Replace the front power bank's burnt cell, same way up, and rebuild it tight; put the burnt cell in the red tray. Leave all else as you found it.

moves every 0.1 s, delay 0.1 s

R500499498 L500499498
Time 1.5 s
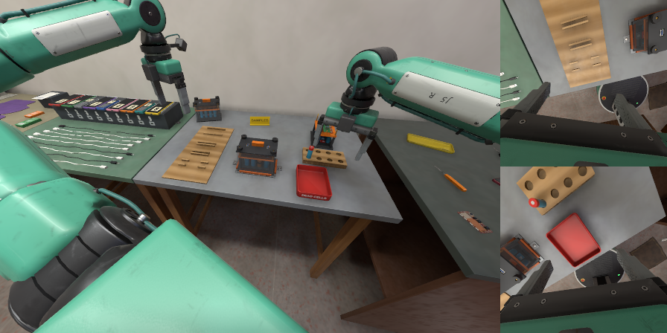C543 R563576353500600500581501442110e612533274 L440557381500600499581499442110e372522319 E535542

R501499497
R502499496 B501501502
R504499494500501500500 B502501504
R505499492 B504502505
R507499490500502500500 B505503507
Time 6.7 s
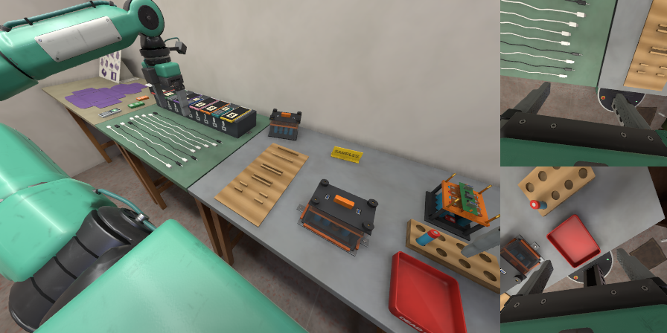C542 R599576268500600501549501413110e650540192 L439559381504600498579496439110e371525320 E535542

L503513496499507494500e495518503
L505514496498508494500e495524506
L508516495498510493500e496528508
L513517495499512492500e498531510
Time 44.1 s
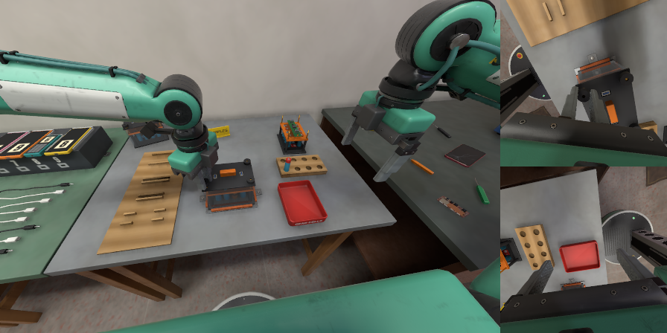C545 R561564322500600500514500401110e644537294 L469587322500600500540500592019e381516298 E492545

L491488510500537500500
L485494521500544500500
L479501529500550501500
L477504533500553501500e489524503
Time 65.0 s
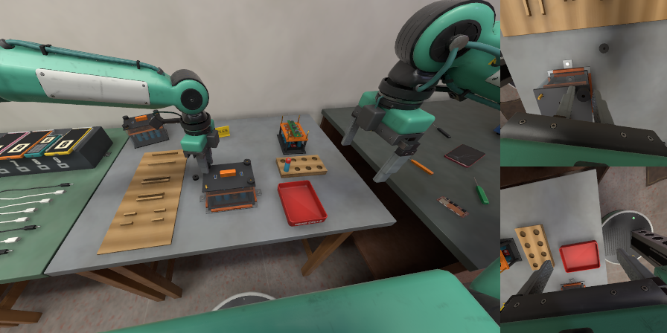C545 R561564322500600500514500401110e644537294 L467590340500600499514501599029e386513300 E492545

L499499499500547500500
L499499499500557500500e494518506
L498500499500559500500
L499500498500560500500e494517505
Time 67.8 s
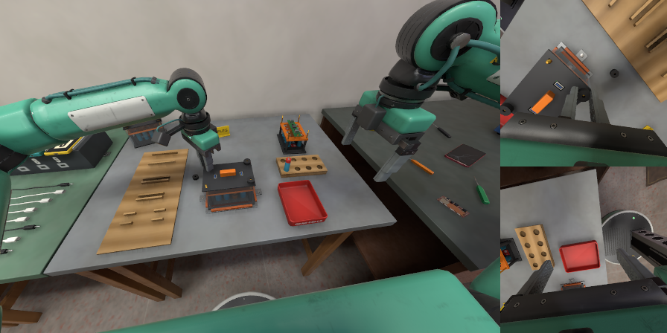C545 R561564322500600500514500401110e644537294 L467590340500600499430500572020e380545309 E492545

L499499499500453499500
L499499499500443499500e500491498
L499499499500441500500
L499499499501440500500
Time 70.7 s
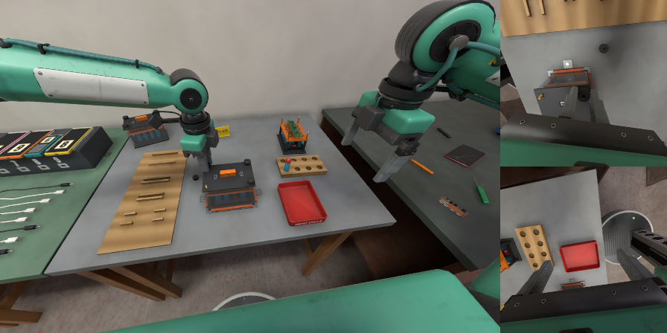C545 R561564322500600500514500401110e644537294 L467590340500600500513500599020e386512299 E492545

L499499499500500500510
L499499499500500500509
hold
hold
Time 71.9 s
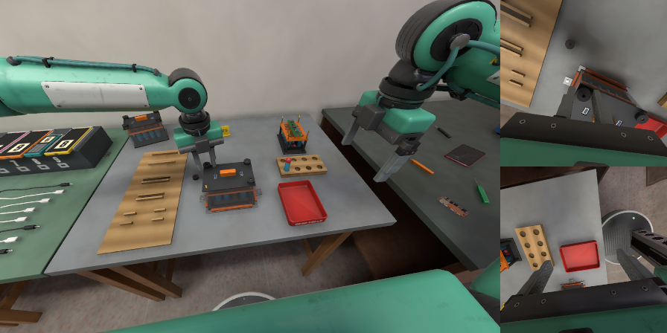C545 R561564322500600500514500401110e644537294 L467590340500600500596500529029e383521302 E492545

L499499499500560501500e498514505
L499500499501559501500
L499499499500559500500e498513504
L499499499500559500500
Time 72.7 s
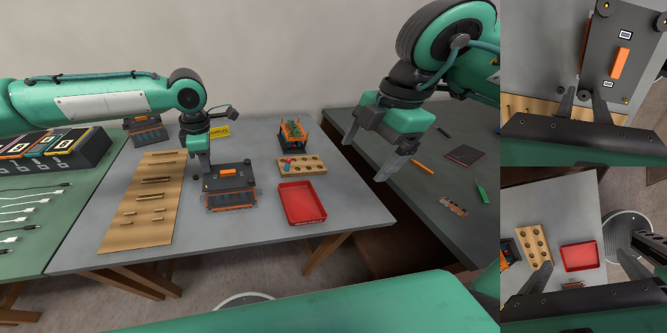C545 R561564322500600500514500401110e644537294 L467590340500600499518499402029e380533306 E492545

L499500499500560500500
L499499499500559500500e500510503
L499500499500560500500
L499499499501559500500
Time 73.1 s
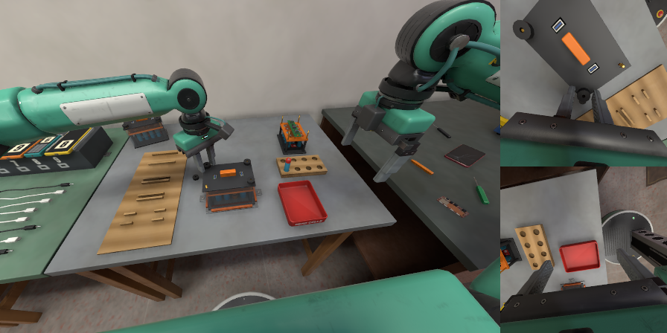C545 R561564322500600500514500401110e644537294 L467590340500600499426500433029e380538307 E492545

L499499498501559501500e500509502
L499499499500560501500
L500499499500559500500e501507502
L500500499500560500500
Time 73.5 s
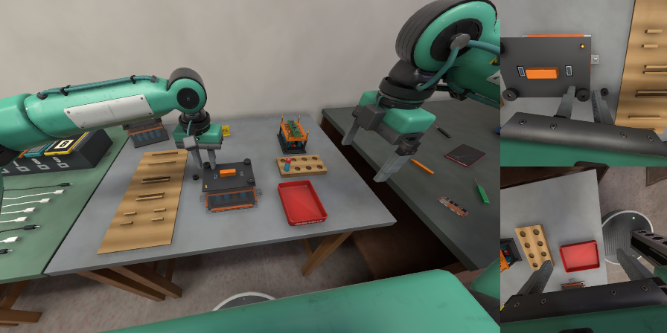C545 R561564322500600500514500401110e644537294 L467590340500600500401500516029e380542308 E492545

L499500499500556500471
L499499499500534500500
L499499499500512500500
hold
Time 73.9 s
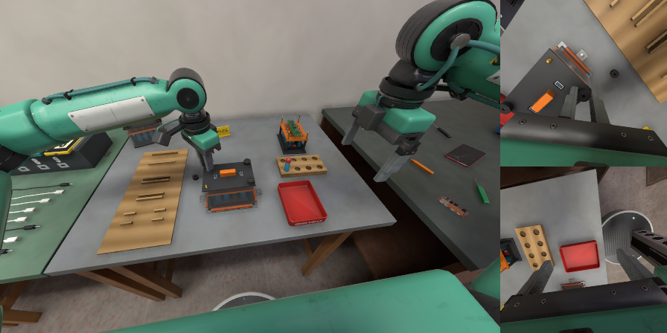C545 R561564322500600500514500401110e644537294 L467590340500600500431500572021e380545309 E492545

L499499499500496500500
L499499499500474500500e500494499
L499499499500452500500
L499499499500442500500e499491498
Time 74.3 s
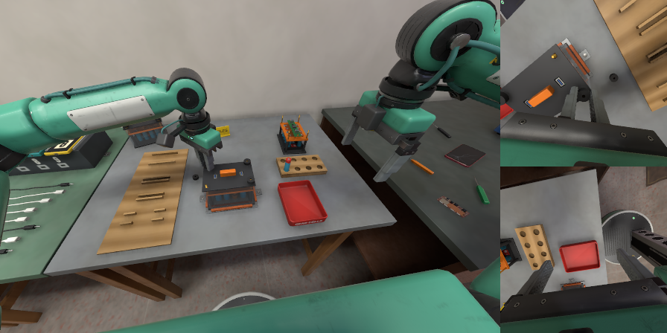C545 R561564322500600500514500401110e644537294 L467590340500600500415500552021e380545308 E492545

L499499499500440500500
L499499499500441500500e500491498
L499499499500440499500
L499499499500441499500e499490497
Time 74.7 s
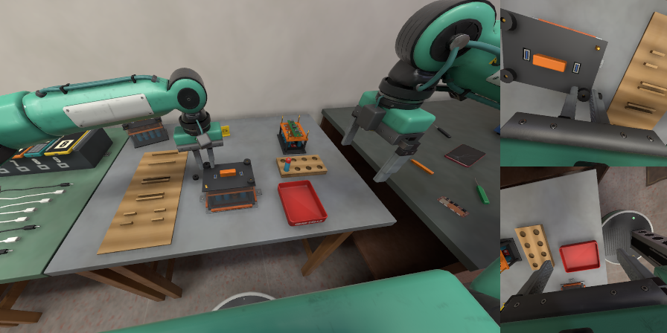C545 R561564322500600500514500401110e644537294 L467590340500600500406500466021e380540308 E492545

L499499499501440499500
L499499499501441500500
L499499499500440500500e501490498
L499499499500441499500
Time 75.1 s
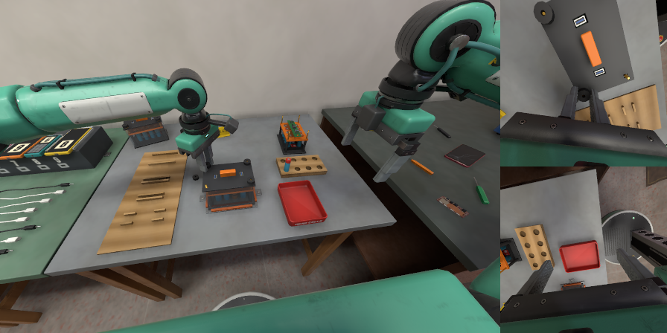C545 R561564322500600500514500401110e644537294 L467590340500600499467499405021e380537307 E492545

L499499499501440500500e501488497
L499499499501440500500
L499499499500440499500e502487496
L499499499500441499500
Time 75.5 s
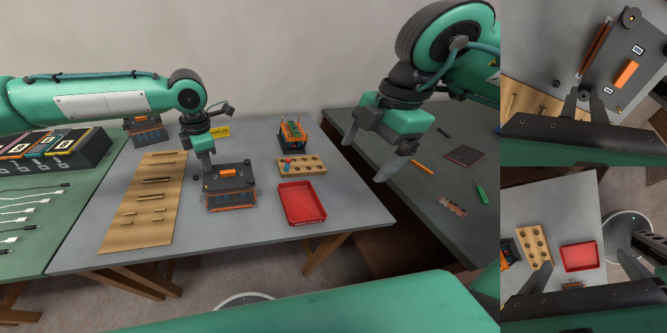C545 R561564322500600500514500401110e644537294 L467590340500600499554500416021e381532305 E492545

L499499499501440500500
L499499499500440500500e504486497
L499499499500440499500
L499499499501440500500
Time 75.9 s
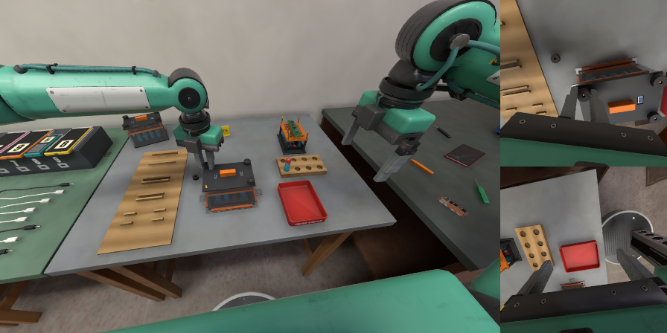C545 R561564322500600500514500401110e644537294 L467590340500600499599500489021e382526304 E492545

L499498499500441500500e505485496
L499497499500440499500
L500497499501440499500e506482494
L499498499501440500500
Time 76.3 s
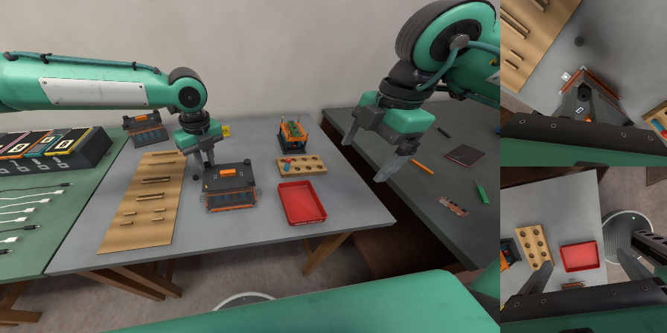C545 R561564322500600500514500401110e644537294 L467589340500600499570500571021e383519302 E492545

L499497499500444500500
L500498499500466499500
L499499499500487500500
hold
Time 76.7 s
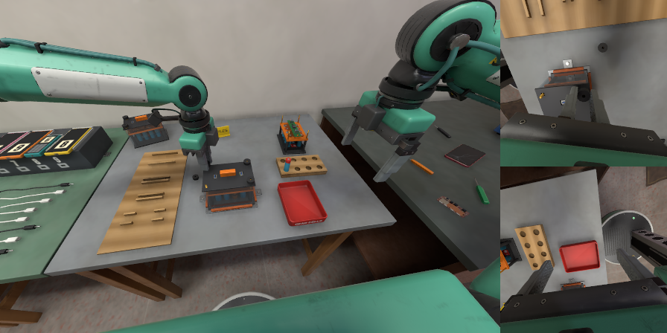C545 R561564322500600500514500401110e644537294 L467589340500600500515500599021e385513300 E492545

hold
L499492498500509500500e500498499
L499485499500520500500e499498498
L498480501500530500500
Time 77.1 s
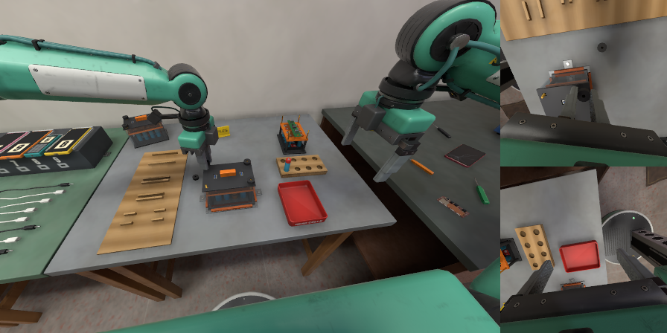C545 R561564322500600500514500401110e644537294 L467587340500600500522500598021e386513299 E492545

L496481503500538500500
L490494511500545500500
L483509519500549500500e490523507
L479519524500552500500e490526507
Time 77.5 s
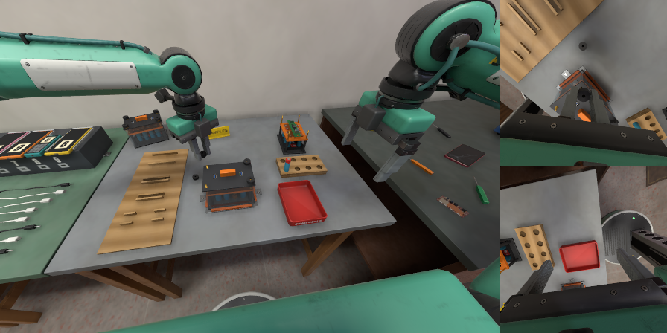C545 R561564322500600500514500401110e644537294 L464582344500600500573500568021e383516300 E492545

L478521525501553500500e491528507
L478523525501555501500e492529507
L479522525501554501500e494527507
L480524523500555501500e495525506
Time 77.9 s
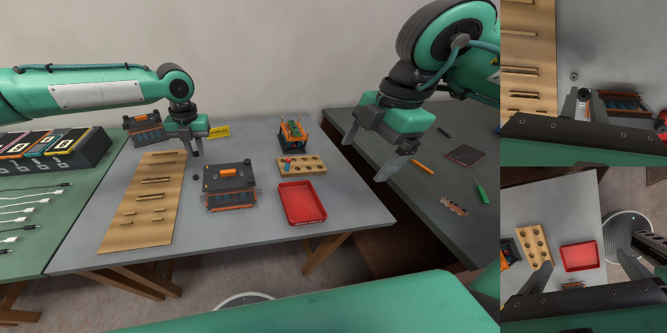C545 R561564322500600500514500401110e644537294 L455592355500600500600500494021e379527302 E492545

L483526519500554500500e497524506
L488531513501555500500e498525506
L494534507501554500500e498524505
L497532502501547500500
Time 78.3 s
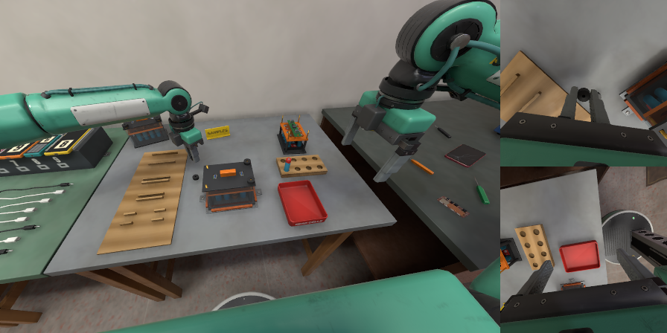C545 R561564322500600500514500401110e645537293 L449605363500600500564500423021e377538304 E492545

L499526500500538500500
L500519499500527501500
L500512499501517500500
L500505498501508500500
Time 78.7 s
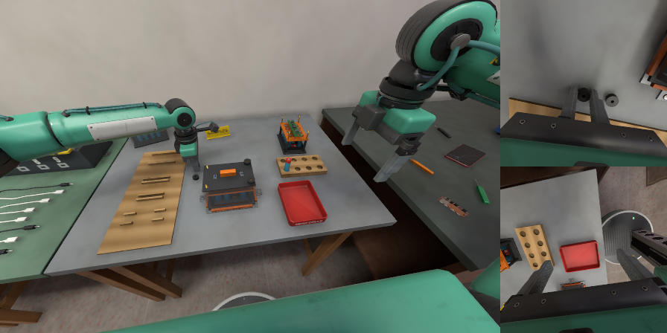C545 R561564322500600500514500401110e645537293 L449616363500600500519500402021e376546306 E492545

L499501498500502500500
hold
L499501499
L499501499500500500513
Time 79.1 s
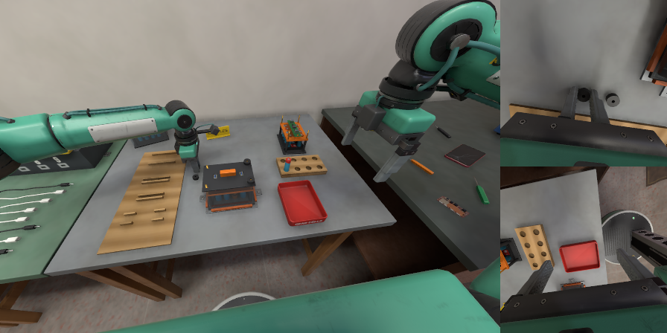C545 R561564322500600500514500401110e644537294 L449616363500600500514500401021e376547306 E492545

hold
hold
hold
L499498499500500500500
L499492499500506500500
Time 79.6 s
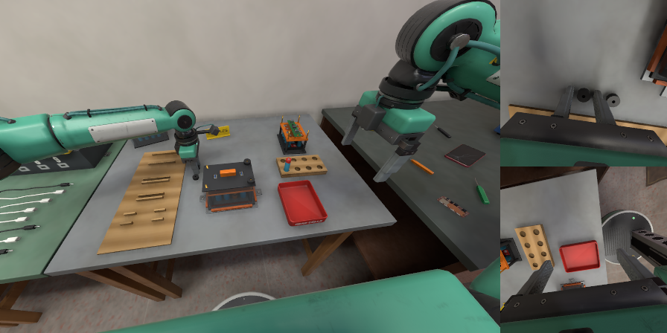C545 R561564322500600500514500401110e644537294 L449616363500600500514500401034e376547306 E492545

L500482499501514500500e502491500
L500468499501525500500e501485498
L500458498500534500500e502483498
L501451497500541500500
